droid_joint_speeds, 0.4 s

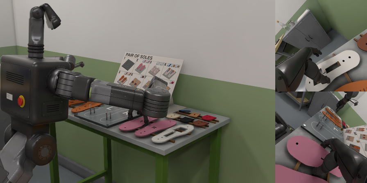R joints 79 61 -78 105 110 -65 -54, 431 -204 14, 0 0 -100, 0 100 0, 87, tips 15 -4 124, 24 98 126, 7 98 125, -10 40 67, -21 39 60. L joints 85 67 -81 112 57 -115 128, 435 424 46, 0 0 -100, 0 -100 0, 90, tips 15 6 124, 24 -100 125, 6 -100 125, -10 -40 66, -21 -39 60. Torso joints 216. Base. Camera -690 -1274 582, 70 67 -26, 69 -72 -1

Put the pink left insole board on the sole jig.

[0.00, 0.02, 0.01, 0.03, -0.01, 0.01, 0.00, 0.15, 0.000, 0.013, 0.000, 0.000, -0.010, 0.000, 0.000, -0.012, 0.000, 0.000, 0.000, 0.000, 0.000, 0.000, 0.000, 0.00, 0.00, 0.00, 0.00, 0.00, 0.00, 0.00, 0.05, 0.000, 0.000, 0.000, 0.000, 0.000, 0.000, 0.000, 0.000, 0.000, 0.000, 0.000, 0.000, 0.000, 0.000, 0.000, 0.000, 0.000, 0.000, 0.000]
